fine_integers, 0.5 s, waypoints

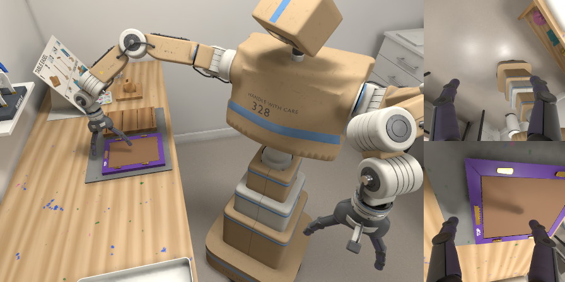R 345 -594 60, 1 23 -97, -68 71 16, 126, tips 0 -75 146, 0 74 147. L 454 279 283, 0 0 -100, 0 -100 0, 126, tips 0 75 146, 0 -74 147. Base. Camera 847 189 857, -63 -38 -67, -51 86 0
34486,-59388,5996,-11079,28134,3270,12610,0,-7537,14603,0,7369,14672,45384,27895,28327,-31399,10,27,12610,0,7455,14602,0,-7402,14656,0,0,0

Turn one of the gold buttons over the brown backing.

36718,-56190,4949,-20110,23257,2056,9150,0,-5647,14638,0,5003,14704,45396,27884,28317,-31398,11,15,12610,0,7455,14602,0,-7403,14656,-2,-1,-1
